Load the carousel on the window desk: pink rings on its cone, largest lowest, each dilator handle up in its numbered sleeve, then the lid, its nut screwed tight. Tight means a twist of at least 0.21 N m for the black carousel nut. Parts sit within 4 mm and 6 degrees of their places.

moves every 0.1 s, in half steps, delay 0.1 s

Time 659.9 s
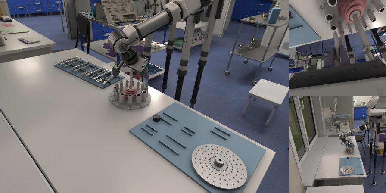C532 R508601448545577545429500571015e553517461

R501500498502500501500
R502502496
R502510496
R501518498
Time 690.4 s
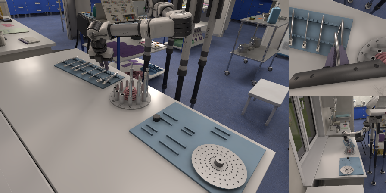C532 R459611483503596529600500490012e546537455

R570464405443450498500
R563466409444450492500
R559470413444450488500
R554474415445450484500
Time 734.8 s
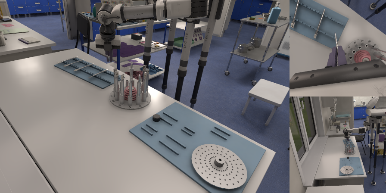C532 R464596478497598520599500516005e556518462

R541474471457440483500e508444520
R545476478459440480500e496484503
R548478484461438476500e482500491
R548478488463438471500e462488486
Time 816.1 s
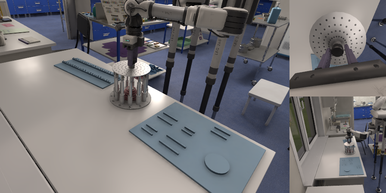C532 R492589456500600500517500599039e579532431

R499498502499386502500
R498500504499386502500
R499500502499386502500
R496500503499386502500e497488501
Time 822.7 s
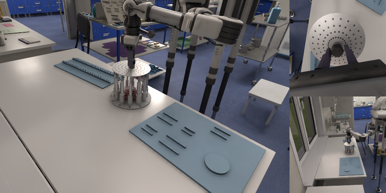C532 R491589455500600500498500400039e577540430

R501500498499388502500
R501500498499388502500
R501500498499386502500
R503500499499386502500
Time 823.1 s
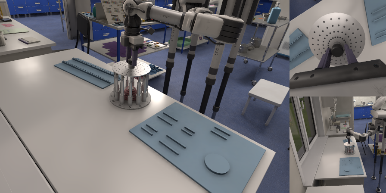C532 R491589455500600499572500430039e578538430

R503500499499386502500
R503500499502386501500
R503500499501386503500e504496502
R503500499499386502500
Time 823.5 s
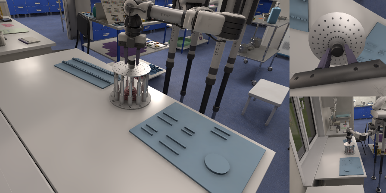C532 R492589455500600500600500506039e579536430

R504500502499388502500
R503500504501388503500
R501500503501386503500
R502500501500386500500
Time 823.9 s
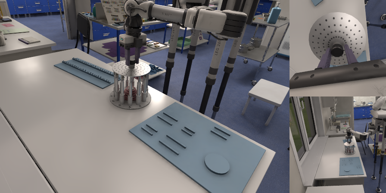C532 R492589455499600500563500577039e579534431

R502500501500386500500e497492501
R501500503499386502500
R499500502499386502500
R499500502499386502500
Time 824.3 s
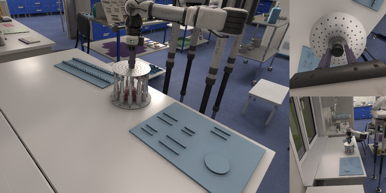C532 R492589456500600500486500599039e579531431

R498500504499386502500
R498500504499386502500
R497498501501388503500
R497500501501388503500e499490502
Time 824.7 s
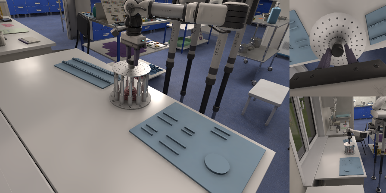C532 R492589456500600500418500557039e579527431

R498500499500386500500
R497500501500386500500
R497500501499386502500
R497500501499386502500
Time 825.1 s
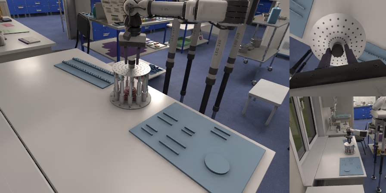C532 R491589456500600500403500478039e578523432

R496500498499386502500e496484503
R497500496500394500500
R498500499500432500500
hold
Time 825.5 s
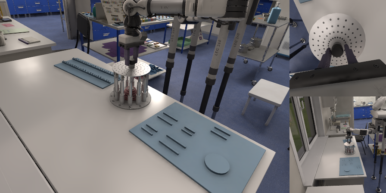C532 R491589456500600500440500420039e577520432

hold
hold
R500500500500500500461
hold
hold
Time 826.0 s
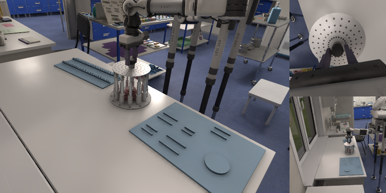C532 R491589456500600499441500419034e577520433

hold
hold
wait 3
R502500501500546500500
R502500501500592500500
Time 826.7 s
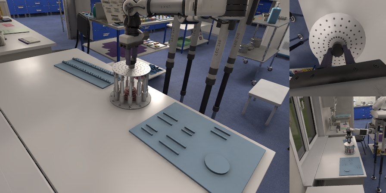C532 R491589456500600500432500427031e578520432

R502500501501612498500
R503500499501614498500
R503500499501614498500e504526496
R503500499501614498500
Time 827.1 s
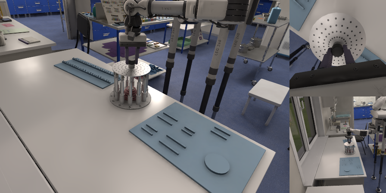C532 R491589456499600500400499500031e579525432

R503500499501614498500
R504500497500614496500
R502500496499614497500
R502500496499614497500e499518497
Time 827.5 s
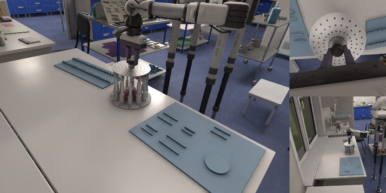C532 R492589456499600500432499574031e580528431

R500500496499614497500
R500500496499614497500
R499500497499614497500
R499500497498614499500
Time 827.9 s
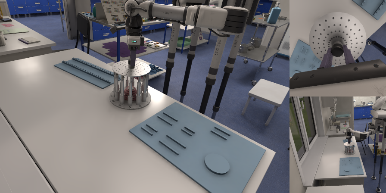C532 R492589456500600500508500600031e579532431

R499500497498614499500e496520498
R499500497500614500500
R498500499500614500500
R498500499501614498500
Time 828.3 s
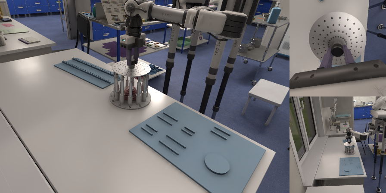C532 R492589455500600500579500561031e579535431

R498500499499614497500
R497500501499614497500
R497500501501614498500
R499500502501614498500
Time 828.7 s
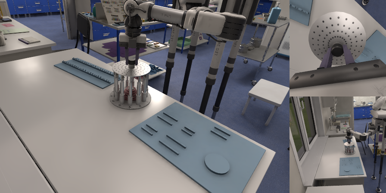C532 R491589455499600500599501483031e579537430

R499500502499614497500e489512499
R499500502499614497500
R499500502499614497500
R501500503499614497500
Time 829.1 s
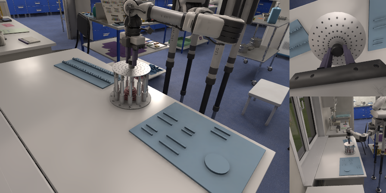C532 R491589455499600500554501416031e578539430

R501500503499614497500
R501500503497606496500e492506498
R502500501497568496500
hold
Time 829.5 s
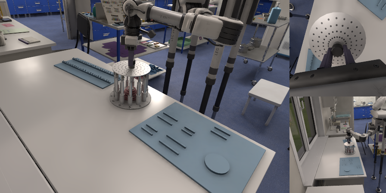C532 R491590456500600500488500401031e577541430

R503500499498504499500
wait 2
R501500498498500499510
R501500498498498499508
hold
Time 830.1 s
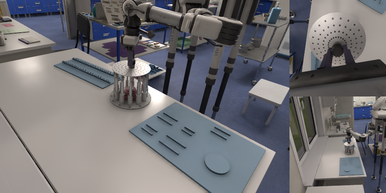C532 R491590456500600500486500401031e577541430

hold
hold
hold
hold
hold
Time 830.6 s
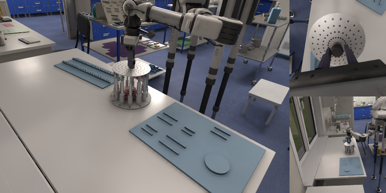C532 R491590455500600500486500401039e577540430

R500500500500456500500
R501500498499412502500
R501500498499392502500
R501500498501390503500e506498501
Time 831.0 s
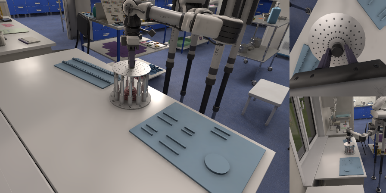C532 R491590455500600499536499407039e577539430

R501500498501390503500
R502500496499390502500
R503500499500390500500
R503500499500388500500
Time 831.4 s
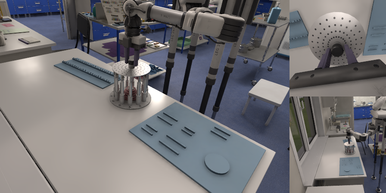C532 R491590455500600500592500461039e578537430

R503500499499388502500e502498501
R502500501499390502500
R503500504501390503500
R504500502501390503500
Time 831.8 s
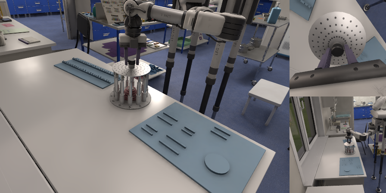C532 R492590455500600500592500539039e579536430

R502500501499390502500
R502500501500396500500
R501500503500434500500
hold
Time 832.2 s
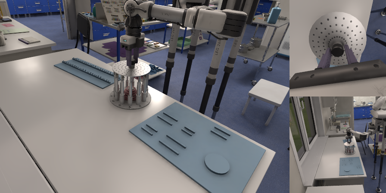C532 R492590455500600500547500588039e579534431

R500500500500496500500
hold
hold
R500500500500502500461
hold
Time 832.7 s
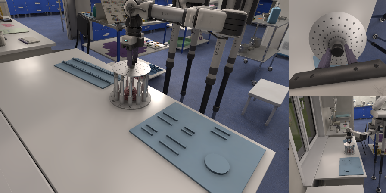C532 R492590455500600500545500589039e579533431

hold
hold
hold
hold
R500500500500542500500
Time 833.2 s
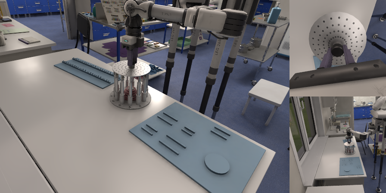C532 R492590455500600500545500589031e579533431

R498500499500586500500
R498500499501606498500
R498500499501606498500e496518498
R498500499501608498500
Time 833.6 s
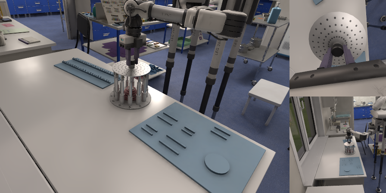C532 R492590455500600500587500549031e579536431

R498500499501608498500
R498500499501608498500
R497500501499608497500
R499500502500608496500
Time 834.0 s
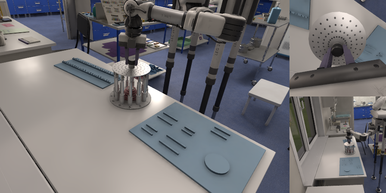C532 R491590455499600500596501473031e579538430

R499500502500606496500
R499500502499606497500
R499500502499608497500e492512498
R501500503499610497500
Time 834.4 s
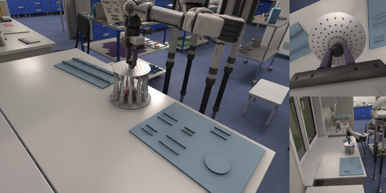C532 R491590455499600500551500414031e577539430

R501500503501602498500
R500500500500568500500
hold
hold
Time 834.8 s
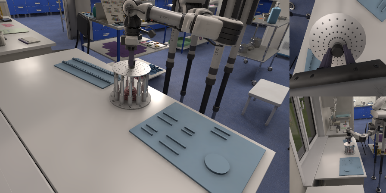C532 R491590456500600500495500400031e577541430

hold
R500500500498502499512
hold
hold
hold
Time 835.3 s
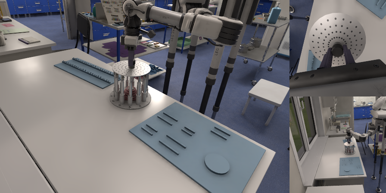C532 R491590456500600500494500400038e577540430

R500500500500500500500
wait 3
R500494500
R500486500
R500464500
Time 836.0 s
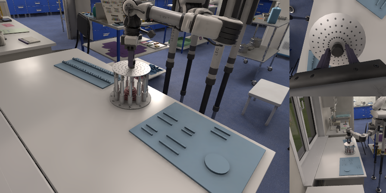C532 R491589456500600500494500400043e577540430

R500440500
R500422500
R502414501
R501418503e501434507
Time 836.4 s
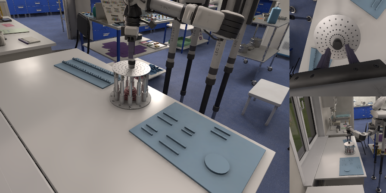C532 R491576455500600500494500400043e576532430

R499428502e504428511
R500452500e503454508
R500476500e501484503
Re500496500
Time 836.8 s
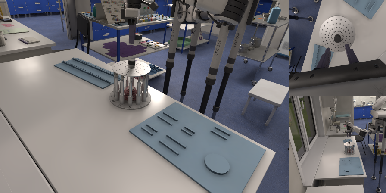C532 R491563456500600500494500400043e576522432

R500498500
hold
R500500500
hold
R500500500500494500500
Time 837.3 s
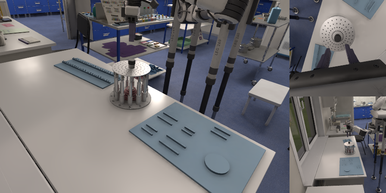C532 R491562456500600500494500400043e576521432

R500500500500482500500
R501502498500458500500
R501506498499434502500
R501516498499418502500
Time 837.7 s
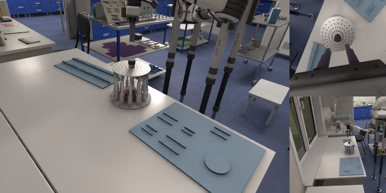C532 R491562455500600500516500401043e577519433

R503528499499410502500
R501542498502406501500
R501552498502406501500e508486506
R501558498499406502500
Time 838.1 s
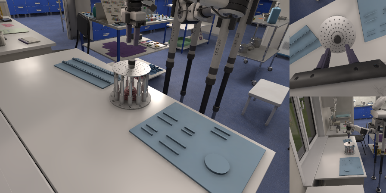C532 R491569455500600500573500431043e579516434

R501558498499408502500
R501556498499412502500
R501556498499420502500
R500550500500444500500
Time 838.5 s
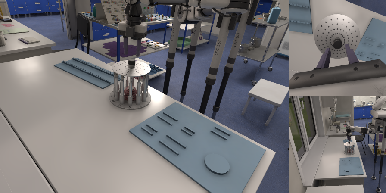C532 R492582455500600500599500490043e579515434

R500542500500468500500
R500528500500486500500
R500514500
hold
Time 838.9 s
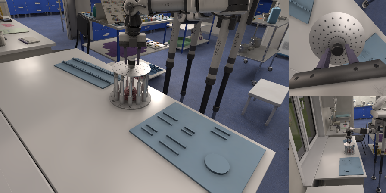C532 R492589455500600500599500512043e578516433

hold
R500500500
hold
R500500500500500500460
R500500500500500500460
R500500500500500500460
hold
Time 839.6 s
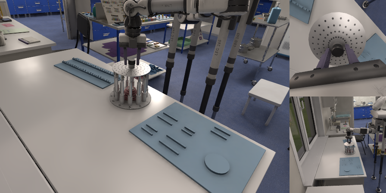C532 R492590455500600500599500511039e578516433

R500500500500500500461
hold
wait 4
R498500499500546500500
R498500499500592500500
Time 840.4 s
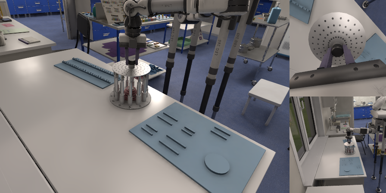C532 R492590455500600500600500509031e578517433

R497500501500614500500
R497500501501616498500
R499500502501616498500
R499500502499608497500
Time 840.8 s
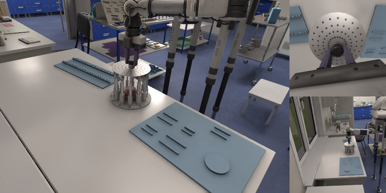C532 R491590455499600500576501435032e579522432

R499500502499570497500
R500500500501530498500
R500500500500508500500
hold
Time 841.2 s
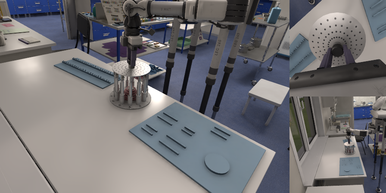C532 R491590455500600500544500410031e578524432

hold
R500500500500500500510
R500500500500500500508
hold
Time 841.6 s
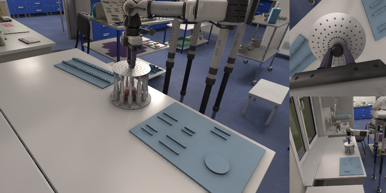C532 R491590455500600500543500410031e578524432

hold
hold
hold
hold
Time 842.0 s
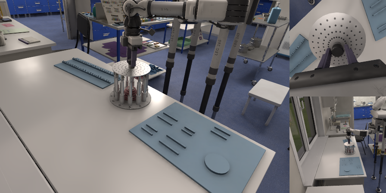C532 R491590455500600500543500410039e578524432

hold
R501500498500458500500
R501500498500414500500
R501500498499394502500
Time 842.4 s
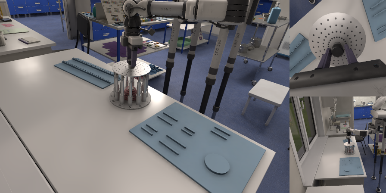C532 R491590455500600500560500420039e578522432

R503500499499394502500
R503500499500394500500
R503500499500394500500
R502500501499394502500
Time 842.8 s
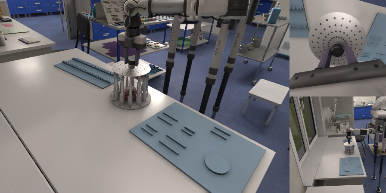C532 R491590455500600500599500485039e578517433

R504500502499394502500
R504500502499394502500
R502500501499392502500
R502500501501392503500e501496503
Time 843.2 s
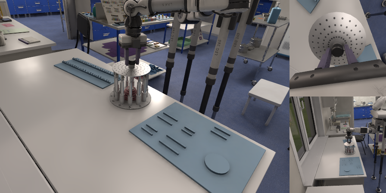C532 R492590455500600499581500558039e578512435

R501500503501394503500e504512497
R501500503500394500500
R501500503500394500500
R499500502499394502500e501508498
